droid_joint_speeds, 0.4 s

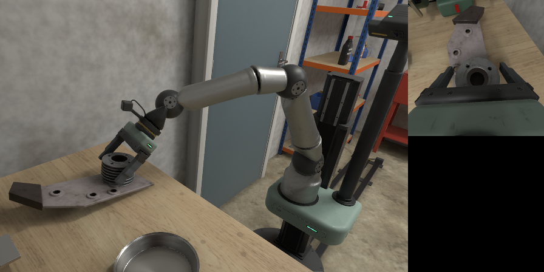R joints 14 26 -18 80 38 31 140, 702 -275 58, 74 -15 -66, -20 -98 0, 110. Torso joints 288. Base. Camera 998 276 471, -68 -57 -46, -67 74 8

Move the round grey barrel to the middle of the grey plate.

[-0.01, -0.07, -0.01, 0.06, -0.02, 0.02, 0.00, 0.00, 0.000, 0.000, 0.000, 0.000]
